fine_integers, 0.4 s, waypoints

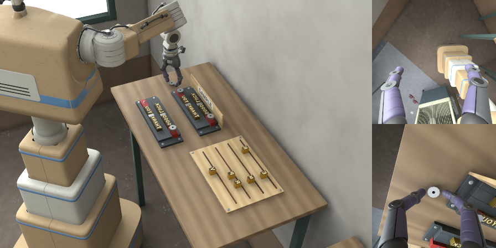R 464 -329 15, 0 0 -100, -43 -90 0, 34, tips 0 -25 146, 0 25 147. L 347 299 276, 0 0 -100, 0 -100 0, 126, tips 0 75 146, 0 -74 147. Base. Camera -1051 -837 1239, 70 21 -68, 28 -96 0
46407,-32871,1499,30620,-6851,5,3396,0,-2549,14645,0,2507,14689,34653,29904,27558,31413,6,-27,12610,0,7455,14602,0,-7402,14656,0,0,0

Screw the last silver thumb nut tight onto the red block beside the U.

46380,-32809,971,30631,-6843,25,3404,0,-2542,14648,0,2496,14695,34672,29910,27548,31414,7,-18,12610,0,7455,14602,0,-7402,14657,5,8,1
